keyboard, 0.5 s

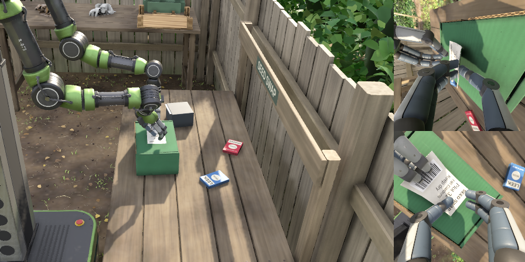R -105 905 1433, 35 91 23, 79 -15 -59, 21, tips 0 -20 145, 12 19 147, -12 19 147. L -120 908 1522, 12 59 -80, -9 81 58, 0, tips 0 5 145, 12 -7 146, -12 -6 146. Base. Camera 1048, 3 52 85, 100 -6 0

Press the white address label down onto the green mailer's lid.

R> a2 f20 w17 L> f4 w2 i2 thumb 0 21 10 index 0 -19 8 middle 0 -19 8
